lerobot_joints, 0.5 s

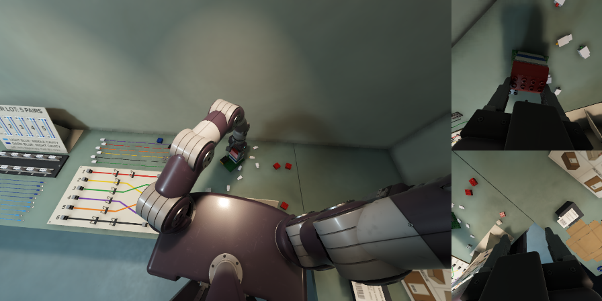R joints 61 -4 17 123 0 45 -31, 189 -429 405, 0 0 -100, -50 -87 0, 74. L joints -19 66 19 67 -4 35 -14, 474 56 88, -10 7 -99, -59 -81 0, 63. Torso joints 847. Base. Head 12 60. Camera 2 12 926, 49 10 -86, 21 -98 0
{"right_j1.pos": 61.2, "right_j2.pos": -4.4, "right_j3.pos": 16.9, "right_j4.pos": 122.7, "right_j5.pos": -0.2, "right_j6.pos": 44.6, "right_j7.pos": -31.3, "right_grip.pos": 79, "left_j1.pos": -18.7, "left_j2.pos": 66.0, "left_j3.pos": 19.4, "left_j4.pos": 66.9, "left_j5.pos": -3.6, "left_j6.pos": 34.6, "left_j7.pos": -14.2, "left_grip.pos": 67, "t1.pos": 846.8, "forward.pos": 0.0, "left.pos": 0.0, "turn_left.pos": 0.0, "pan.pos": 11.9, "tilt.pos": 60.0}

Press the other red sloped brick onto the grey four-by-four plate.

{"right_j1.pos": 61.2, "right_j2.pos": -4.5, "right_j3.pos": 16.7, "right_j4.pos": 122.6, "right_j5.pos": -0.2, "right_j6.pos": 44.9, "right_j7.pos": -31.3, "right_grip.pos": 79, "left_j1.pos": -18.7, "left_j2.pos": 65.5, "left_j3.pos": 19.8, "left_j4.pos": 67.5, "left_j5.pos": -3.7, "left_j6.pos": 34.0, "left_j7.pos": -14.2, "left_grip.pos": 56, "t1.pos": 845.4, "forward.pos": 0.0, "left.pos": 0.0, "turn_left.pos": 0.0, "pan.pos": 12.0, "tilt.pos": 60.0}
